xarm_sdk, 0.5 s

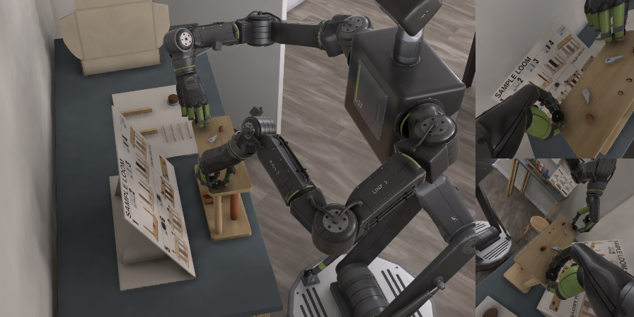R 483 -248 202, 0 1 -100, -8 100 1, 22, tips 15 28 124, 24 65 125, 6 65 125, -10 40 66, -21 39 60. L 499 8 203, 1 0 -100, -90 43 0, 20, tips 16 -29 124, 23 -64 125, 7 -65 125, -10 -40 65, -21 -39 59. Base. Camera 779 1195 1410, -20 -71 -68, -96 28 0
right.set_servo_cartesian([482.6, -247.9, 201.8, 179.5, -0.2, -175.4])
right.set_gripper_position(195)
right.move_thumb(15.1, 28.3, 124.1)
right.move_index(23.5, 65.5, 124.9)
right.move_middle(6.3, 65.1, 125.4)
right.move_ring(-9.7, 40.3, 65.8)
right.move_little(-21.3, 39.2, 59.6)
left.set_servo_cartesian([499.3, 7.5, 202.8, -179.8, 0.3, -115.3])
left.set_gripper_position(181)
left.move_thumb(15.6, -28.6, 124.4)
left.move_index(23.4, -63.6, 125.4)
left.move_middle(6.6, -64.5, 125.4)
left.move_ring(-9.6, -40.4, 65.1)
left.move_little(-21.0, -39.0, 58.7)
base.move(0.0, 0.0, 0.0)

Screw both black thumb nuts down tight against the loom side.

right.set_servo_cartesian([482.5, -248.1, 201.0, 179.9, -0.6, -202.8])
right.set_gripper_position(34)
right.move_thumb(16.4, 48.0, 118.7)
right.move_index(22.9, 56.6, 122.8)
right.move_middle(5.4, 55.9, 122.0)
right.move_ring(-9.7, 40.2, 60.7)
right.move_little(-20.3, 39.3, 54.9)
left.set_servo_cartesian([498.4, 8.1, 202.3, -180.2, 0.0, -140.5])
left.set_gripper_position(31)
left.move_thumb(16.8, -51.6, 116.5)
left.move_index(22.4, -52.3, 122.2)
left.move_middle(5.6, -52.6, 120.7)
left.move_ring(-9.5, -40.1, 59.7)
left.move_little(-20.1, -40.1, 54.6)
